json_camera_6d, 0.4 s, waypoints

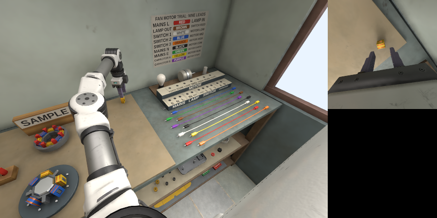R -244 -95 796, -1 72 69, 6 -69 72, 42. Base. Head -30 43. Camera 552, 0 -74 -68
{"arm": {"position": [-0.244, -0.095, 0.796], "rotation": [-0.998, -0.046, 0.040, 0.060, -0.689, 0.722], "gripper": 0.042}, "base": [0.000, 0.000, 0.000], "head": [-0.518, 0.742]}

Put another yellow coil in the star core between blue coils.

{"arm": {"position": [-0.243, -0.067, 0.821], "rotation": [-0.999, -0.035, 0.028, 0.045, -0.689, 0.723], "gripper": 0.016}, "base": [0.000, 0.000, 0.000], "head": [-0.518, 0.742]}
